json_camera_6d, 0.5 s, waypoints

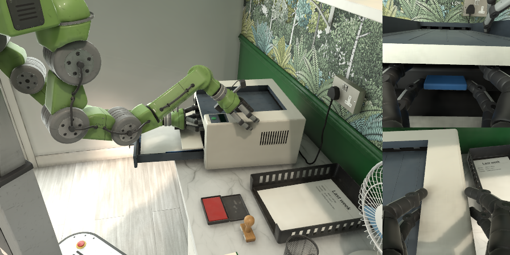R 216 -36 1150, 74 53 42, 10 53 -84, 56, tips 18 -36 146, 18 36 146, -18 43 147, -18 -45 146. L 64 -39 1311, 99 -2 11, 10 52 -84, 99, tips 18 58 147, 18 -57 147, -18 -42 150, -18 40 149. Camera 791, 0 -85 -53
{"right": {"position": [0.216, -0.036, 1.150], "rotation": [0.664, -0.665, -0.341, 0.098, 0.530, -0.842], "gripper": 0.056, "thumb": [0.018, -0.036, 0.146], "index": [0.018, 0.036, 0.146], "middle": [-0.018, 0.043, 0.147], "ring": [-0.018, -0.045, 0.146]}, "left": {"position": [0.064, -0.039, 1.311], "rotation": [0.037, -0.851, -0.524, 0.103, 0.525, -0.845], "gripper": 0.099, "thumb": [0.018, 0.058, 0.147], "index": [0.018, -0.057, 0.147], "middle": [-0.018, -0.042, 0.150], "ring": [-0.018, 0.040, 0.149]}}

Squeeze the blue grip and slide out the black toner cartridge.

{"right": {"position": [0.216, -0.035, 1.150], "rotation": [0.663, -0.666, -0.341, 0.098, 0.530, -0.842], "gripper": 0.091, "thumb": [0.018, -0.052, 0.147], "index": [0.018, 0.056, 0.146], "middle": [-0.018, 0.056, 0.147], "ring": [-0.018, -0.060, 0.146]}, "left": {"position": [0.039, -0.042, 1.306], "rotation": [0.035, -0.851, -0.524, 0.103, 0.525, -0.845], "gripper": 0.100, "thumb": [0.018, 0.058, 0.147], "index": [0.018, -0.058, 0.147], "middle": [-0.018, -0.032, 0.150], "ring": [-0.018, 0.031, 0.149]}}
